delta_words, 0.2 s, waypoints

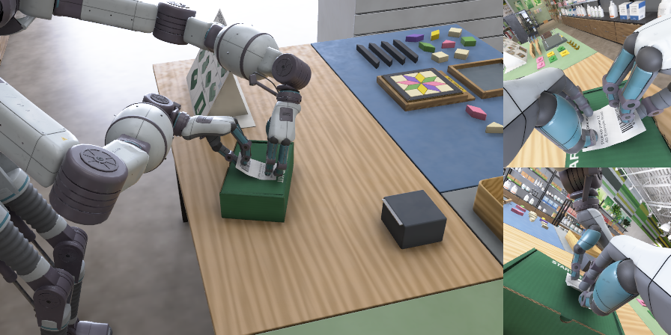R -58 820 1212, 51 86 -10, 84 -52 -16, 1, tips 21 44 153, 29 65 154, 6 67 154. L 22 836 1195, -22 97 -8, -7 7 100, 25, tips 22 -35 153, 30 -81 155, 6 -79 154. Base. Camera 941, -2 58 82, 100 4 0

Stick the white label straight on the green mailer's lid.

R left 9 up 1 away 5 tipaway 1 tipleft 8 open 20t501489500i500514501m500512500 L left 1 down 10 away 1 tipaway 0 open 2t498500500i500500500m499495502 B500500500
